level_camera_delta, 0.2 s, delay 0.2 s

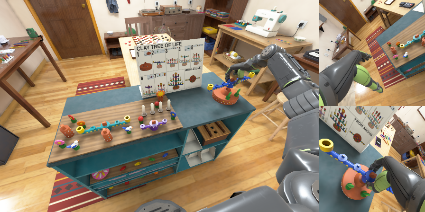R 416 416 612, 0 100 0, -41 0 91, 34, tips 15 21 124, 24 70 125, 6 70 125, -10 42 56, -22 41 51. L -486 269 138, -1 100 1, 30 1 -95, 96, tips 15 12 123, 21 -106 124, 4 -106 125, -13 -107 122, -28 -104 102. Base. Camera 534, 0 71 70, 100 0 0

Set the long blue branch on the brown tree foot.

R499506499501499501485t502525493i498487497m500488496r500500500l500500500 L500500500500500500500
